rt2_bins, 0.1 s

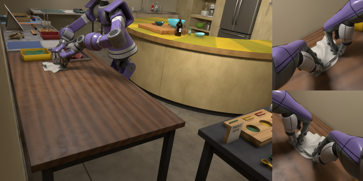R 441 70 900, 4 21 -98, 91 40 12, 0, tips 15 37 126, 24 51 126, 6 53 126, -10 44 55. L 429 149 901, 11 -18 -98, -99 8 -12, 0, tips 15 -36 127, 24 -48 125, 6 -51 126, -10 -43 55. Base. Camera 786 1631 1409, -50 -76 -41, -85 52 8

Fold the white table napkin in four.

0 129 128 133 128 128 128 255 128 128 128 128 128 128 128 128 128 128 128 128 129 128 132 128 128 128 255 128 128 128 128 128 128 128 128 128 128 128 128 128 128 128
